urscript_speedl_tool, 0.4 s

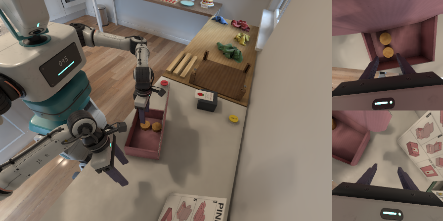R -110 593 189, 34 93 -17, 18 -24 -95, 76. L -61 637 489, 0 100 0, -19 0 -98, 66. Base. Camera 740, 6 77 64, 100 -8 0

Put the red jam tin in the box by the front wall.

speedl(in_tool([0.000, 0.000, 0.000, 0.00, 0.00, 0.00]), a=5) # right
rq_move(103) # right
speedl(in_tool([-0.017, -0.243, -0.037, 0.00, 0.00, 0.00]), a=5) # left
rq_move(123) # left
set_base([0.000, 0.000, 0.000])
